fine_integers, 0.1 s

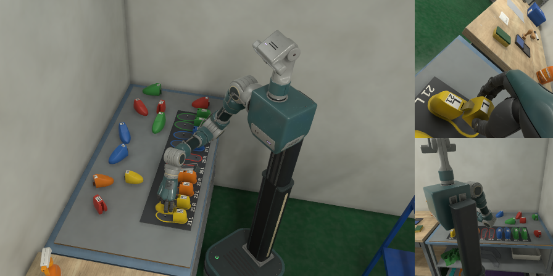R 447 -123 110, 3 -4 -100, 71 70 0, 32, tips 14 23 124, 24 68 125, 6 70 125, -10 43 56, -22 42 51. Base. Camera 1032 780 1519, -47 -56 -68, -80 59 7
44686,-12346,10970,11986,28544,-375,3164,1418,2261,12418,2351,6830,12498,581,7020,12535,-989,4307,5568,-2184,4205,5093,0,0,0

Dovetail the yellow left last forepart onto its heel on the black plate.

44615,-12299,10723,11981,28555,-393,1706,1877,5698,11146,2154,5164,12000,537,5215,11824,-1001,4335,5551,-2117,4128,5162,1,1,1
